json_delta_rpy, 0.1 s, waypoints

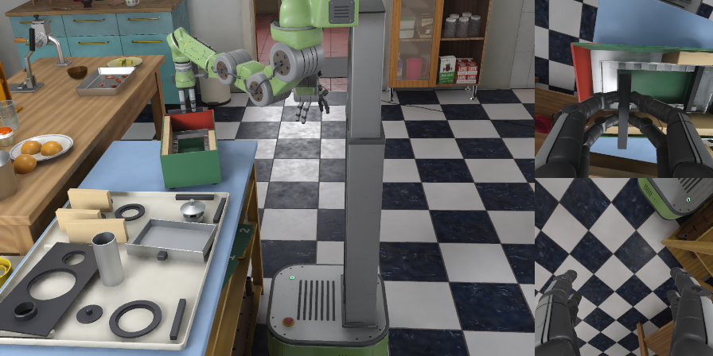R 64 -598 775, 0 0 -100, 69 72 0, 126, tips 18 -74 147, 18 74 147, -18 74 147, -18 -74 147. L 510 -222 967, 0 1 -100, -23 97 1, 10, tips 18 14 144, 18 -13 144, -18 -13 144, -18 13 144. Base. Camera -5 1694 1756, 11 -87 -49, -99 -9 -5

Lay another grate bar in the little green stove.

{"right": {"position": {"x": 0.4, "y": 1.1, "z": 0.9}, "index": {"index_x": 0.0, "index_y": -0.1, "index_z": 0.0}, "middle": {"middle_x": 0.0, "middle_y": -0.1, "middle_z": 0.0}, "ring": {"ring_x": 0.0, "ring_y": 0.1, "ring_z": 0.0}}, "left": {"position": {"x": -0.6, "y": -10.7, "z": -71.7}, "rotation": {"roll": -0.7, "pitch": -0.2, "yaw": -0.9}, "grip": 0.00, "thumb": {"thumb_x": 0.0, "thumb_y": -11.1, "thumb_z": -5.1}, "index": {"index_x": 0.0, "index_y": 14.9, "index_z": -6.7}, "middle": {"middle_x": 0.0, "middle_y": 16.0, "middle_z": -7.0}, "ring": {"ring_x": 0.0, "ring_y": -17.1, "ring_z": -8.4}}, "base": {"forward": -0.1, "left": 0.1, "turn_left": 0.0}}
